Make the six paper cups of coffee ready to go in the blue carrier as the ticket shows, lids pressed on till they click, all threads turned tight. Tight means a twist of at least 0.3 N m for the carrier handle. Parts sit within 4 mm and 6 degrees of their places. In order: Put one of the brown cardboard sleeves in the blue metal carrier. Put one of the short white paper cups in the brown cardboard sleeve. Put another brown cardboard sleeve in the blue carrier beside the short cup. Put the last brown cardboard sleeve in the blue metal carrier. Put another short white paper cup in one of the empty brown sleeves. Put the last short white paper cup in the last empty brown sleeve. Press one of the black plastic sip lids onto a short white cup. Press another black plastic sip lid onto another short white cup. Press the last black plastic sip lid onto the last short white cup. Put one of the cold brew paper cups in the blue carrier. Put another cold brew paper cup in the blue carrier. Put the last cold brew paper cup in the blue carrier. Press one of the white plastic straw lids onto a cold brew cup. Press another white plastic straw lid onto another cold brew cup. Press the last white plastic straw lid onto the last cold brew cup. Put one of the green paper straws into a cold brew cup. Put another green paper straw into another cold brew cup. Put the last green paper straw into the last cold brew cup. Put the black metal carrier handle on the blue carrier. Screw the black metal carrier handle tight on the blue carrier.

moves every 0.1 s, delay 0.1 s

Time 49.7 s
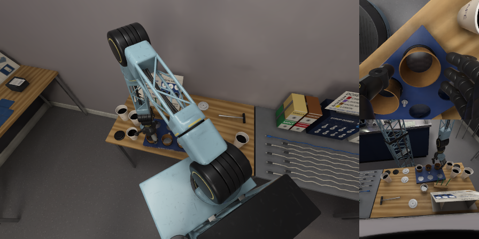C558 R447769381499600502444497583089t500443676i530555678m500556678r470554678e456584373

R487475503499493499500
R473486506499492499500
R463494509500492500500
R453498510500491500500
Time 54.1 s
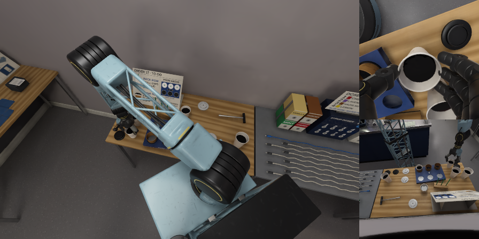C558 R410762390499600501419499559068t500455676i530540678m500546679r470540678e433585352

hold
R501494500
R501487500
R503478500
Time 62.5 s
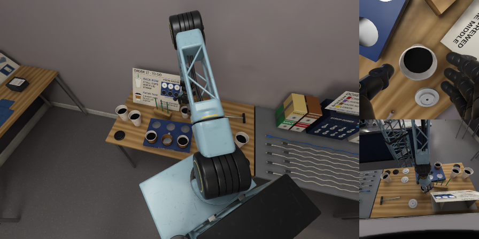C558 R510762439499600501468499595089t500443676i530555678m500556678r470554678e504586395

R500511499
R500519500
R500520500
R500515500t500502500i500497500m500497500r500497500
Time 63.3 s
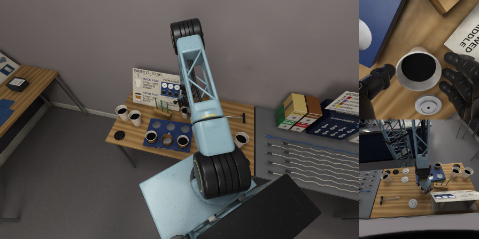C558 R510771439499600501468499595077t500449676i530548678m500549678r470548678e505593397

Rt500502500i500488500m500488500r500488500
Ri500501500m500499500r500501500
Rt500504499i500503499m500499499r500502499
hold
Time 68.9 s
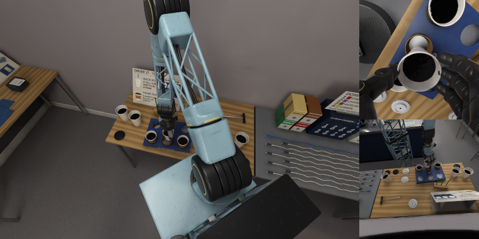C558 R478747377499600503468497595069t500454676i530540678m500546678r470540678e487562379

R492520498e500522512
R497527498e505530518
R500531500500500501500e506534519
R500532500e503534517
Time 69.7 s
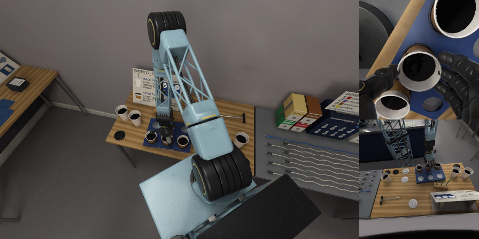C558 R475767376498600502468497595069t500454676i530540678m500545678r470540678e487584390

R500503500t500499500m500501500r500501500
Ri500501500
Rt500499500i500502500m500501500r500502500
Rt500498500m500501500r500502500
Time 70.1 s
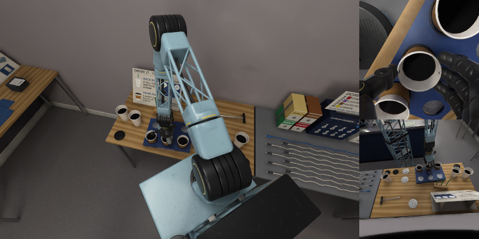C558 R475769376498600502468497595071t500453676i530540678m500547679r470540678e487585390

Rt500496500i500504500m500503500r500504500
Rt500492500i500509500m500506500r500509500
Rt500490500i500513501m500509500r500513501
Rt500493500
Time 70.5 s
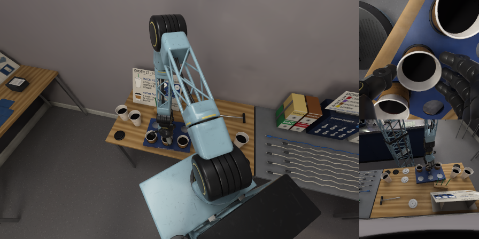C558 R475769376498600503468497595077t500449676i530544678m500549679r470544678e487585390

Rt500497500i500506500m500503499r500506500
R500499500
R500493500
R500484500
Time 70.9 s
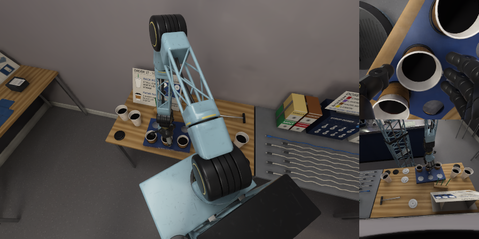C558 R475768376498600503468497595089t500443676i530554678m500555678r470554678e487585390

R500473500
R499466499t500502500i500498500m500498500r500498500
R491470501t500505500i500495500m500494500r500495500
R481480503
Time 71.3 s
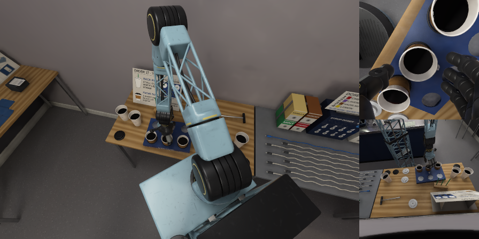C558 R475759376498600503468497595088t500443676i530554678m500555678r470554678e487575386

R466492506t500505500i500495500m500495500r500495500
R455498508t500505500i500495500m500495500r500495500
R449501508t500505500
R447502509t500502500i500499500m500499500r500499500
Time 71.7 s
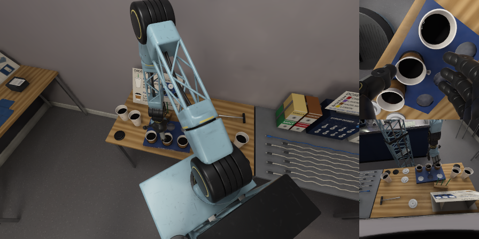C558 R460754379498600502468497595075t500449676i530548678m500548678r470548678e468569374

R445502510i500499500m500499500r500499500
R444502510t500501500
R443502510t500504500i500498500m500498500r500498500
R444502509t500501500i500499500m500500501r500499500
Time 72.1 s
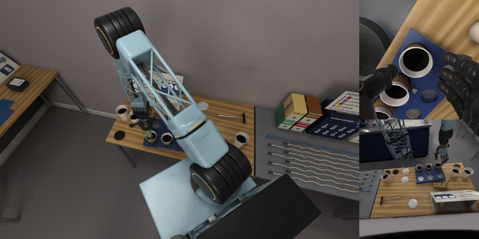C558 R441755382498600502468497595073t500451676i530547678m500547678r470547678e452571364

R444502509t500504500i500498500m500498500r500498500
R444501510501500500500t500499500i500499500m500499500r500499500e457519458
R444502510t500499500m500499500
R444502510t500499500
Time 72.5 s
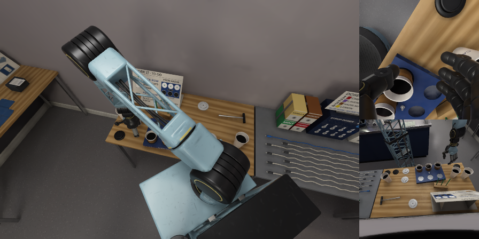C558 R416756387499600502468498595069t500453676i530545678m500545678r470545678e428580343

R447504509
R449506509
R454512508
R460518507
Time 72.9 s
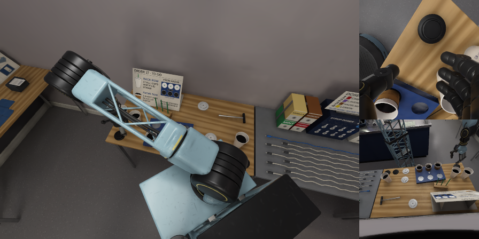C558 R397757391499600502468498595070t500452676i530545678m500545678r470545678e420588335

R469526506
R475531505
R484537504
R490538502
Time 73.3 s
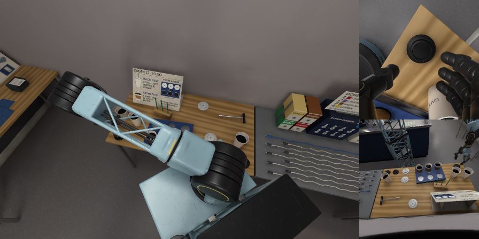C558 R383767393499600502468498595070t500452676i530545678m500545678r470545678e415603333

R496533501e497531500
R499523501501500501500e498521499
R500512500e499511500
R500504500e501501501
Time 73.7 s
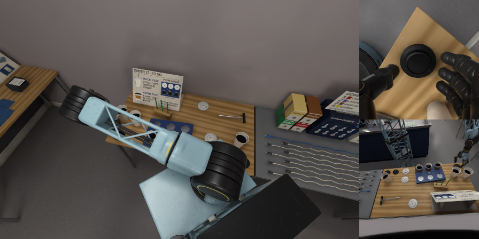C558 R380780394499600503468497595070t500452676i530545678m500545678r470545678e414617333

Re501499502
R501500500
hold
R501503501
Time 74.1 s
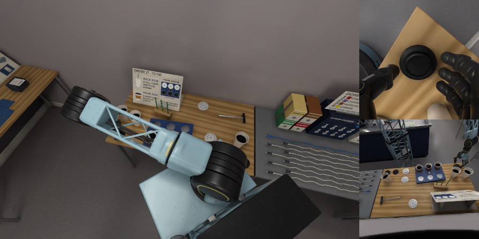C558 R380781394499600503468497595070t500452676i530545678m500545678r470545678e414617334

R502508501
R502513500t500503500i500497500m500497500r500497500
R501514500t500505500i500495500m500495500r500495500
R500511500i500495500m500495500r500495500
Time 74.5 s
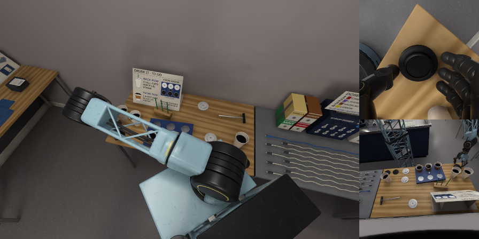C558 R380785394499600503468497595067t500453676i530544678m500544678r470544678e414621334

Rt500505500i500495500m500495500r500495500
R500502500i500499500m500498500r500499500
R500502500t500506499i500497499m500497499r500497499
R500504500t500506499m500497499
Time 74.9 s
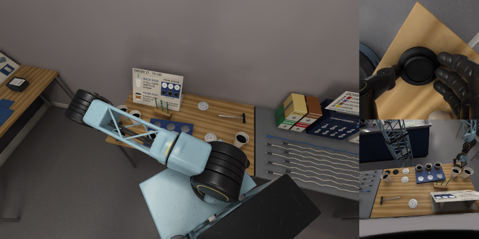C558 R380787394499600503468497595058t500458676i530540678m500540678r470540678e414623335

Ri500497500r500497500
R500501500m500497500
R500498500
R501493500i500499500r500499500
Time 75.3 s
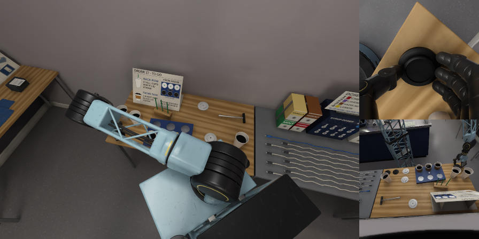C558 R380787394499600503468497595055t500461675i530537678m500539678r470537678e414623335

R501486499t500501500
R500482500
R500483500
R500488500t500500501
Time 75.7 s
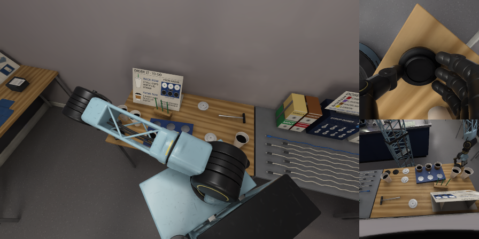C558 R380783394498600503468496595055t500461675i530536678m500539678r470536678e414618335

R500494500
hold
hold
R501492500t500501499i500501500m500498500r500501500
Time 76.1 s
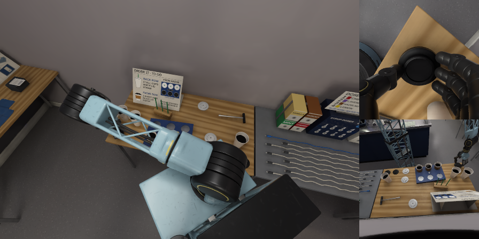C558 R380780394499600503468496595055t500460676i530536678m500539678r470536678e414616334

R501483500
R504472499
R510466498
R519464497e505461496
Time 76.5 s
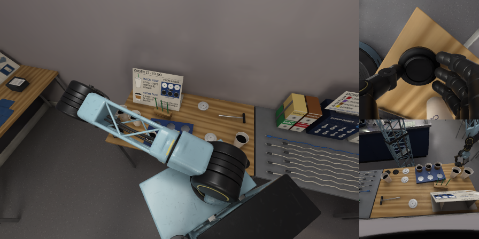C558 R381772394498600503468496595055t500460676i530537678m500538678r470537678e415606333

R528467496499500499500e508461499
R537475495
R545482495
R553489493
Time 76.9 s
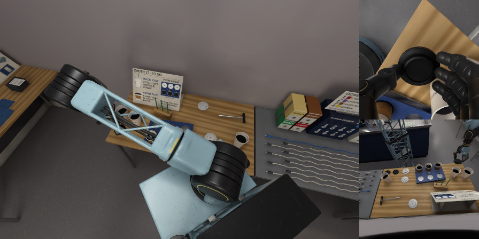C558 R393760392498600503468496595055t500460676i530537678m500538678r470537678e420590336

R556491492
R557493492
R557493492
R558493492
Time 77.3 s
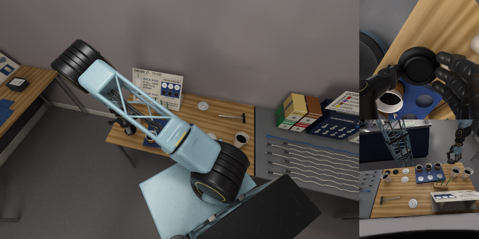C558 R415756389499600503468496595055t500460676i530537678m500538678r470537678e432578347

R558493492
R557493492498500499500
R554494493
R545498493
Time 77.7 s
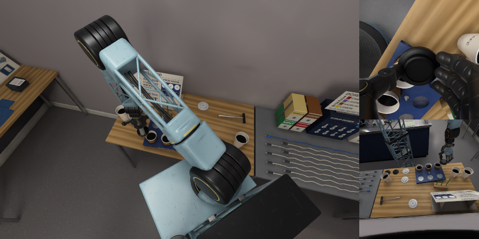C558 R435754385499600503468497595055t500460676i530537678m500538678r470537678e445572358

R535503495
R521509497
R510513499
R502510499
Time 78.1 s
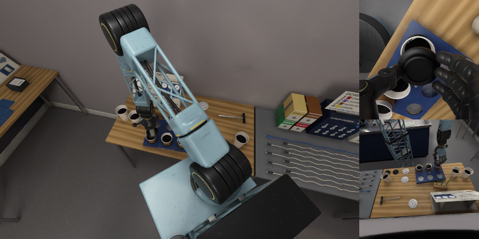C558 R450754383499600502467498595055t500460676i530537678m500538678r470537678e458570368

hold
hold
hold
hold
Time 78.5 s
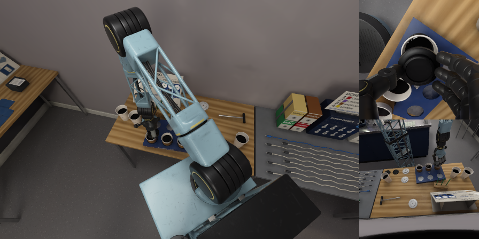C558 R451757383499600502468498595055t500460676i530537678m500538678r470537678e459573370

R494503499
R489506496501500501500
R487510495502500501500
R490512496
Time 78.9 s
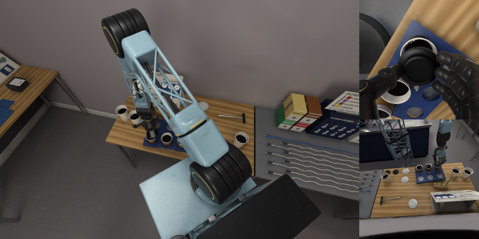C558 R448759382499600502468497595055t500460676i530537678m500538678r470537678e457575370

R494511498
R497509499
R499507500
R500507500
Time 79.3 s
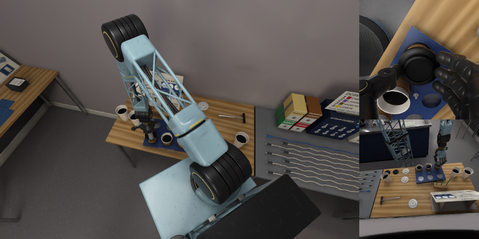C558 R446763381499600503468496595055t500460676i530537678m500538678r470537678e456579371

R501507500m500499500
R501508499
R501509500t500501500
R500509500t500500501m500500501
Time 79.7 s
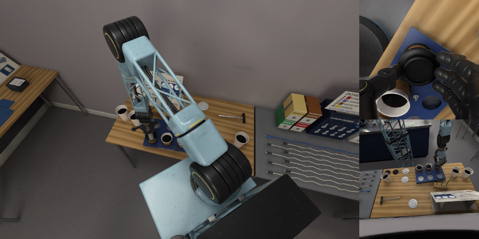C558 R445764381498600503468496595055t500460675i530537678m500538677r470537678e456579372

Rt500499501i500501500m500501501r500501500
Rt500498501i500502500r500502500
Rm500502501
Rt500495501i500504500m500505501r500504500
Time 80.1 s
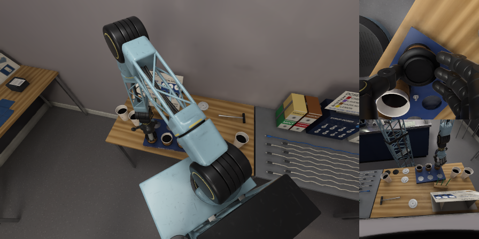C558 R445764382499600503468496595055t500459675i530538678m500538677r470538678e455579372

Rt500491501i500507500m500509501r500507500
Rt500490501m500511501
Rt500488501m500512501
Rt500487501m500514502
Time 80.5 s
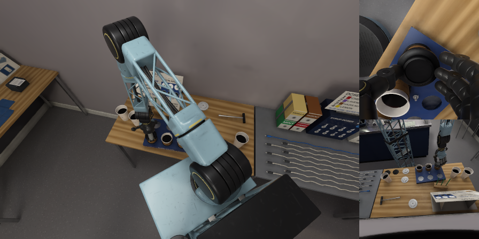C558 R445764382499600503468497595057t500458675i530544678m500539676r470544678e455579371

Rt500486501m500514502
Rt500487501m500510501
R500502501t500493501m500498500
R500496501t500498502m500494500
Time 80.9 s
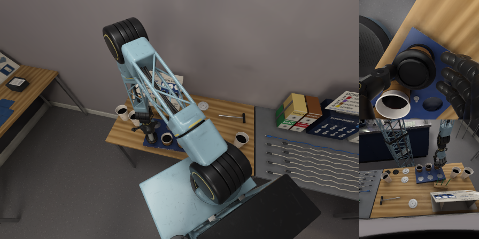C558 R446765381499600502468498595082t500446675i530545678m500552678r470545678e455581371

R500491501t500501502
R501487500t500503501
R501478499t500507500
R501470499t500507499
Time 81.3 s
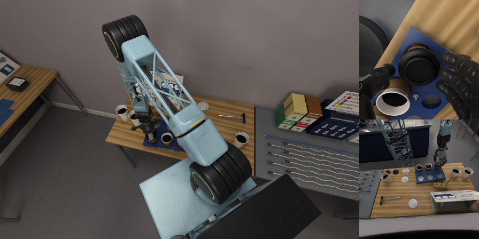C558 R446762381499600503468497595078t500445677i530545678m500546678r470545678e456578370

R507471498
R518481495
R533493493
R545500490t500501500
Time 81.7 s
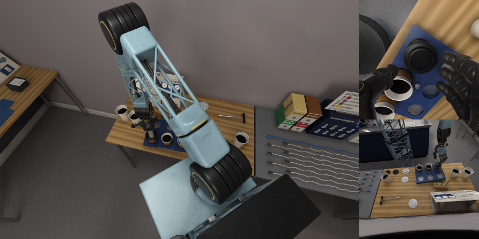C558 R449752380498600504468496595072t500451676i530545678m500546678r470545678e459567368

R553504487
R556505485
R557505485
R557505485
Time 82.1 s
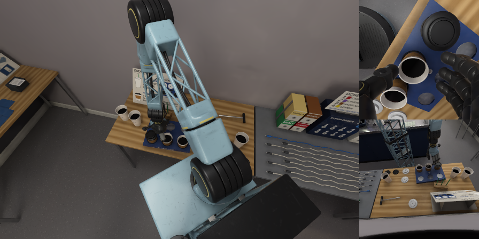C558 R468752375499600504468496594071t500452676i530545678m500546678r470545678e479568379

R557505485
R557505485
R557505485
R557505485
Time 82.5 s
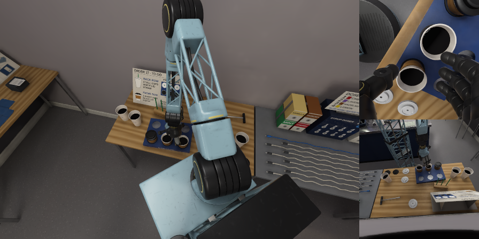C558 R491754369498600504467496594071t500452676i530545678m500546678r470545678e503572389

R557505485
R557505485
R557505485
R557505485
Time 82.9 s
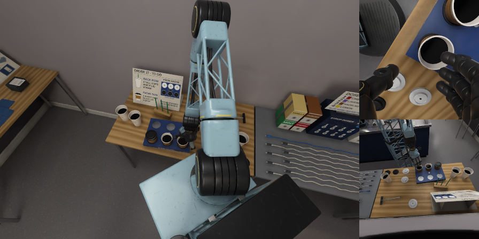C558 R514756362498600503467496594071t500452676i530545678m500546678r470545678e527577393

R557505485
R557505485e561508493
R557505485e561507489
R557504485e559505485
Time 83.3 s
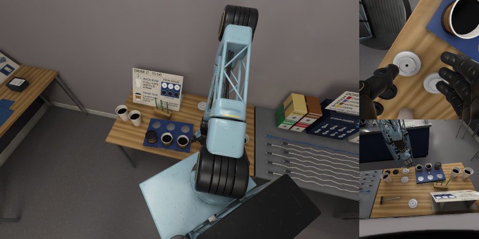C558 R537758356498600503467496594071t500452676i530545678m500546678r470545678e552580392

R557504485e557503482
R556504485e555502479
R555507485e552504478
R551510487e547507478
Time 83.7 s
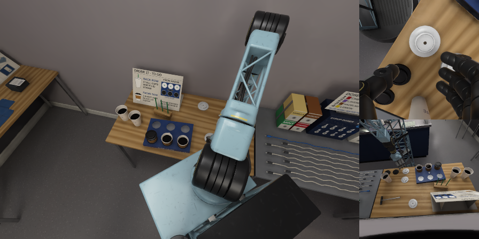C558 R562760349498600503467496594071t500452676i530545678m500546678r470545678e581583382

R544517489e541515482
R535524490e534523488
R525532493e525533495
R516536496500500499500e516538501
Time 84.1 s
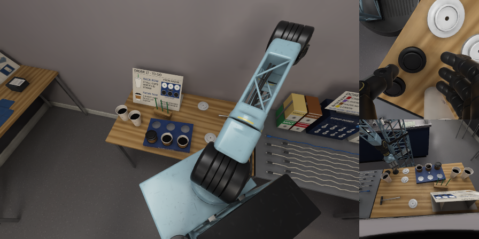C558 R579768344498600503467496594071t500452676i530545678m500546678r470545678e596591376

R508533498e509535504
R503524499
R501513500
R500505500
